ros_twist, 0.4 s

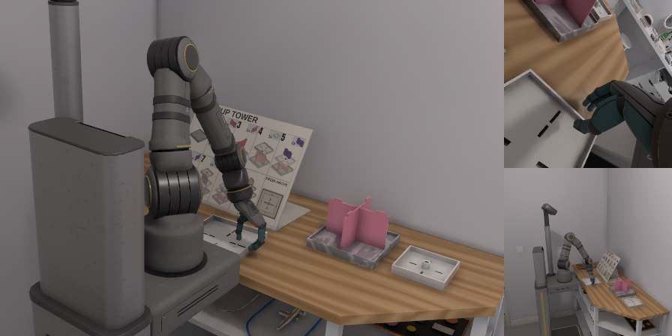R 333 -6 45, -2 26 -96, 6 -96 -26, 28, tips 12 19 105, 17 60 105, 3 59 105. Base. Camera -760 -715 736, 78 51 -36, 56 -82 6

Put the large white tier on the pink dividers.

twist: {linear: {x: 0.005, y: 0.001, z: -0.055}, angular: {x: 0.00, y: 0.00, z: 0.00}}
gripper: {position: 0.018}
thumb: {thumb_x: 0.000, thumb_y: 0.016, thumb_z: 0.000}
index: {index_x: -0.001, index_y: -0.014, index_z: 0.000}
middle: {middle_x: 0.001, middle_y: -0.014, middle_z: 0.000}
cmd_vel: {linear: {x: 0.000, y: 0.000}, angular: {z: 0.000}}
